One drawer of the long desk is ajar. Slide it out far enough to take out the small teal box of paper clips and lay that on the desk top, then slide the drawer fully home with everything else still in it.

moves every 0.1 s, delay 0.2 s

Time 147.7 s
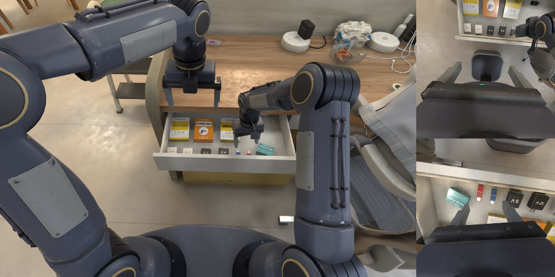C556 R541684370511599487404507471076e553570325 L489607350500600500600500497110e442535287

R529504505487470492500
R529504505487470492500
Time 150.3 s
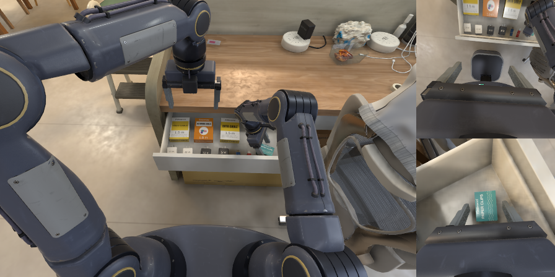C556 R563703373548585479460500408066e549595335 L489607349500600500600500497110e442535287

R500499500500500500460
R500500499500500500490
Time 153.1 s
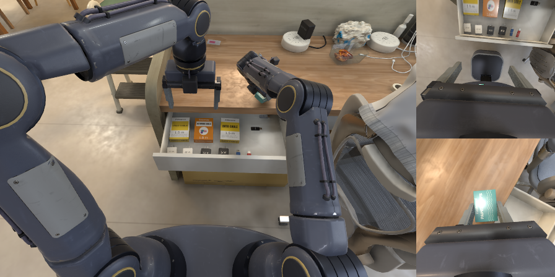C556 R560662422544585529556499417049e551587332 L489607349500600500600500497110e442535287

hold
hold
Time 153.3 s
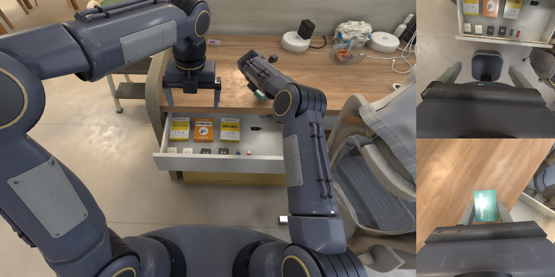C556 R560663425543585531559499419049e551590333 L489607349500600500600500497110e442535287

hold
R499504499
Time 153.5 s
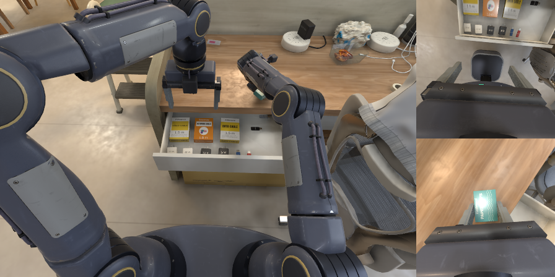C556 R560663425543585531559499419049e551590333 L489607349500600500600500497110e442535287

R499509499
R500512499
R501511499500500500527
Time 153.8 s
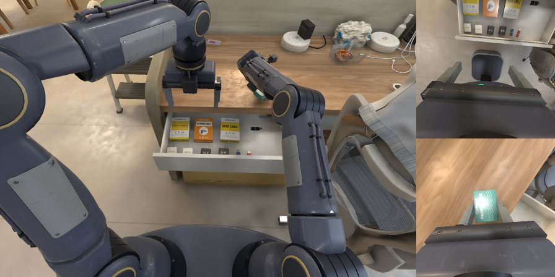C556 R560664425543585531559500419049e550591333 L489607349500600500600500497110e442535287

hold
R500502499
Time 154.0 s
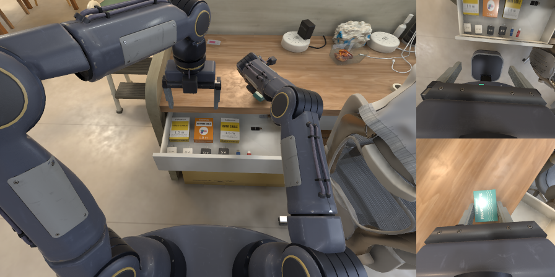C556 R560666425543585531559499419049e550592334 L489607349500600500600500497110e442535287

hold
hold
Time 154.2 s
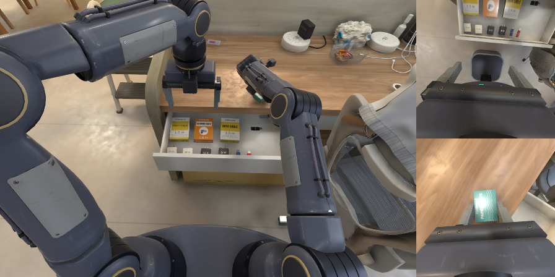C556 R560668425543585531559500419049e550593334 L489607349500600500600500497110e442535287

hold
hold
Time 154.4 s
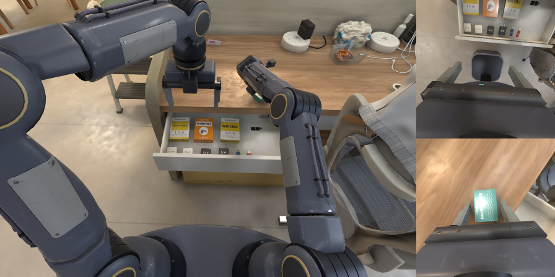C556 R560668425543585531559499419076e550593334 L489607349500600500600500497110e442535287

hold
R500491498
R500483496
R500475492500500501500
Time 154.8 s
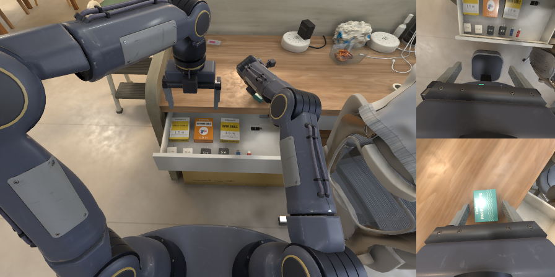C556 R560668425543585531559499419076e550593334 L489607349500600500600500497110e442535287

R501474485500502502500
R503483471500505505500e518466488
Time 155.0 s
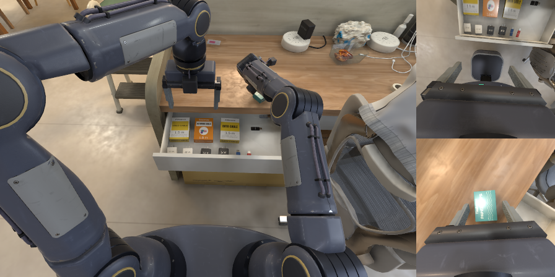C556 R560664424543585531559499419076e551588333 L489607349500600500600500497110e442535287

R505497457499509508500
R507507443498512511500
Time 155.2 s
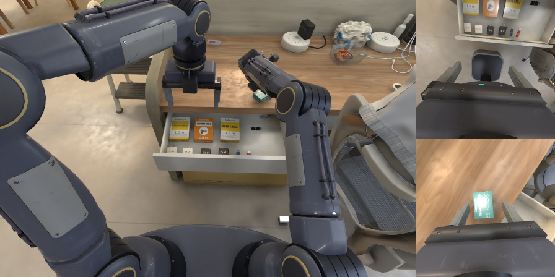C556 R560659421542586530558501418076e554581330 L489607349500600500600500497110e442535287

R508511435497514513500
R508512429497515514500
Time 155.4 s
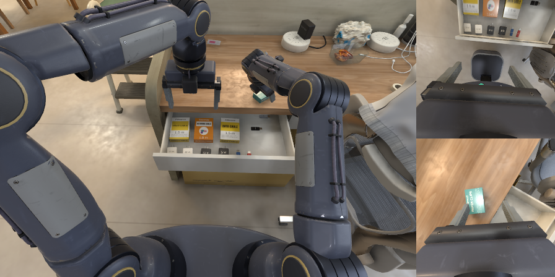C556 R561659411538588527552504415076e560572325 L489607349500600500600500497110e442535287

R508512428497516514500
R508513428497515513500
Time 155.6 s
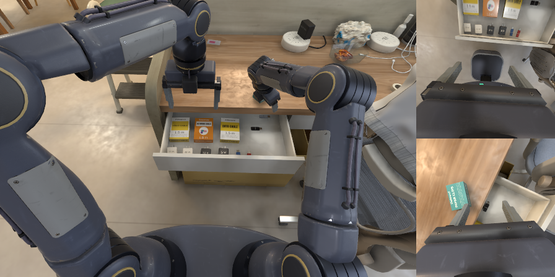C556 R563662398532592522543507410076e566565319 L489607349500600500600500497110e442535287

R508513429497515513500
R507512430496515514500
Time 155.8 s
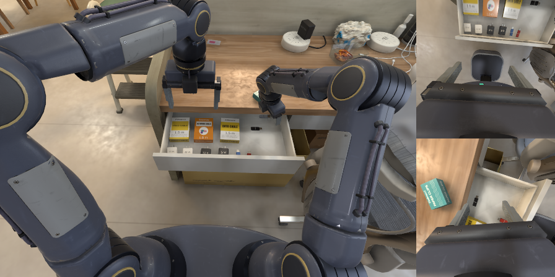C556 R564664387527594519535509407076e568561316 L489607349500600500600500497110e442535287

R507513431496515514500
R507518434497515514500
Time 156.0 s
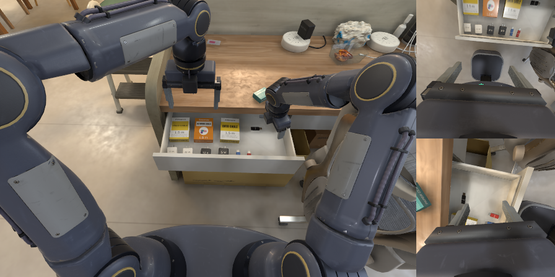C556 R566667369518597514521510403076e576554307 L489607350500600500600500497110e442535288

R505523442497514512460
R504533458498510509460
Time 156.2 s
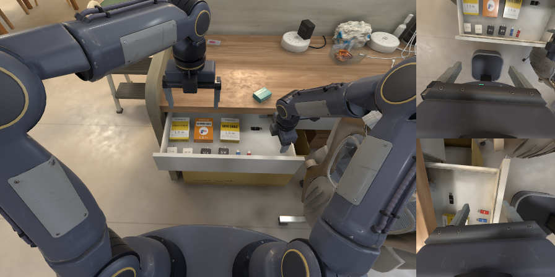C556 R568669358511599510512509401076e578552304 L489607350500600500600500497110e442535288

R502541475499505504460
R501543491
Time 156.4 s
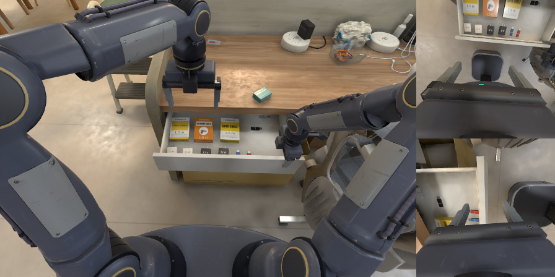C556 R569676344502600508499508400076e583552300 L489607350500600500600500497110e442536288

R500539502500500500460
R500502499500500500509
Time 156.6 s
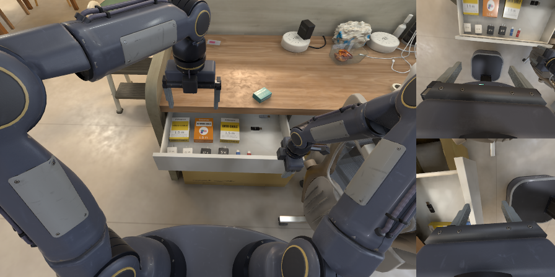C556 R569684341500600508497508400058e583554304 L489607350500600500600500497110e442536288

hold
hold
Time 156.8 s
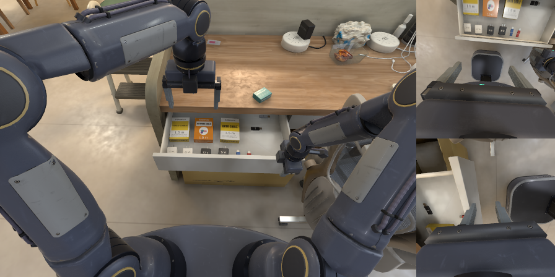C556 R569683340500600508497508400036e583555304 L489607350500600500600500497110e442536288

hold
hold
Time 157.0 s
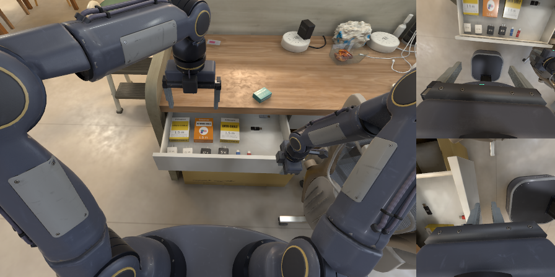C556 R569684340500600508497508400025e583555304 L489607350500600500600500497110e442536288

hold
hold
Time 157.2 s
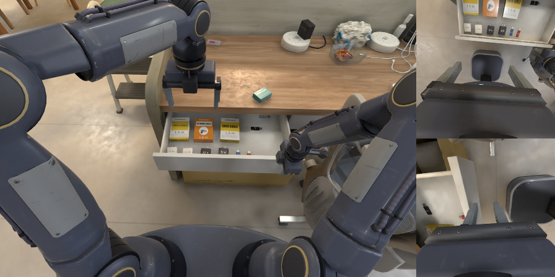C556 R569684340500600508497508400050e583555304 L489607350500600500600500497110e442535288

R500499501500500500460
R500499501500500500460
